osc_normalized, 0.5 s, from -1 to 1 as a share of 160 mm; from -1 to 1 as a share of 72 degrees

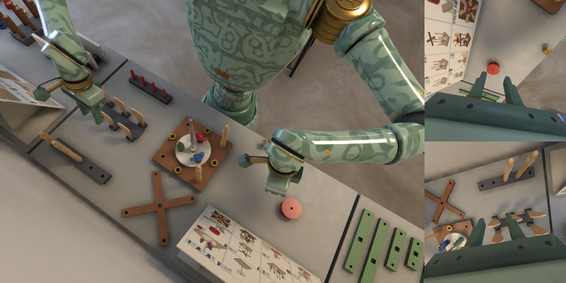R 533 -218 229, 22 0 -97, -2 -100 0, 45. L 412 332 229, -2 22 -98, -98 -20 -2, 38. Base. Camera 642 237 832, -36 -18 -92, -54 84 5

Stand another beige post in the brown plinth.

[0.542, -0.298, -0.059, -0.002, 0.001, -0.333, 0.19, 0.000, 0.000, 0.000, 0.000, 0.000, 0.000, 0.31, 0.000, 0.000, 0.000]
